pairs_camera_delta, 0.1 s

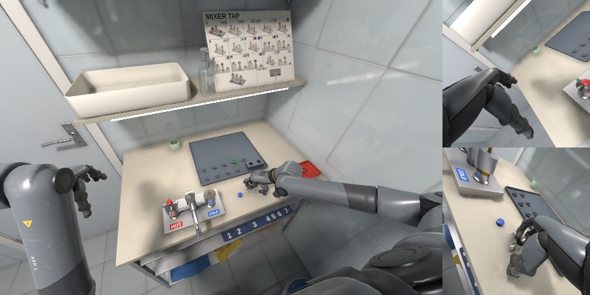R 162 200 767, -1 73 68, -79 -42 44, 20, tips 17 21 108, 26 70 106, 6 44 74, -13 40 66. L -368 132 461, 0 73 68, 26 65 -71, 96, tips 17 13 122, 29 -106 123, 6 -107 125, -18 -107 121. Base. Camera 682, 0 -73 -68

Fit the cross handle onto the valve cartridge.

R: position x=+2 y=+10 z=+7 rotation rx=-0.5 ry=+0.3 rz=-0.3 grip=+2 thumb thumb_x=+0 thumb_y=+0 thumb_z=+0 index index_x=+0 index_y=+3 index_z=+3 middle middle_x=+0 middle_y=-1 middle_z=+0 ring ring_x=+0 ring_y=+0 ring_z=+0 | L: position x=+1 y=-1 z=+1 rotation rx=-0.1 ry=+0.0 rz=+0.0 | base forward=+0 left=+0 turn_left=+0.0
